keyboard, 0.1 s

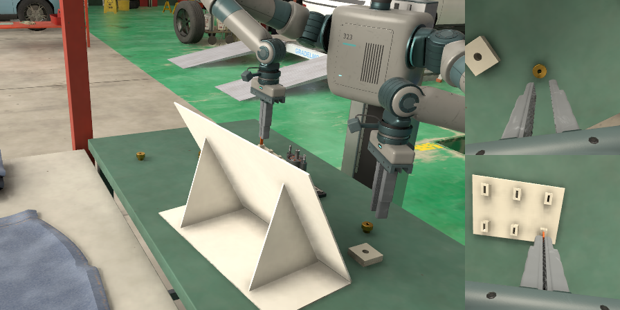R 124 513 1398, 0 100 0, -45 0 89, 2. L 352 507 932, 0 100 0, -9 0 100, 22. Camera 564, 2 39 92, 100 -5 0

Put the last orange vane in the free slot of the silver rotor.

R> r11 s2 x2
